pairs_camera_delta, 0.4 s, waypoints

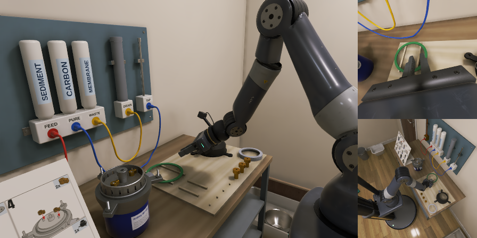R 17 125 834, -77 49 42, 32 -27 91, 16. Base. Camera 457, -4 -96 -29

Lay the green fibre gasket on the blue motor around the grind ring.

position x=+0 y=+21 z=+30 rotation rx=+1.0 ry=+3.3 rz=+0.1 | base forward=+0 left=+0 turn_left=+0.0
